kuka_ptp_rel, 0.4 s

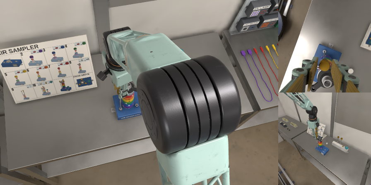R joints -4 35 103 0 41 80, 786 54 1141, 0 0 -100, 97 24 0, 35. Torso joints 265. Base. Camera 318 148 2151, 39 -15 -91, -25 -97 5

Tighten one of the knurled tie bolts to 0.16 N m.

PTP_REL {A1 0.09, A2 0.05, A3 -0.05, A4 0.28, A5 0.02, A6 -35.16}
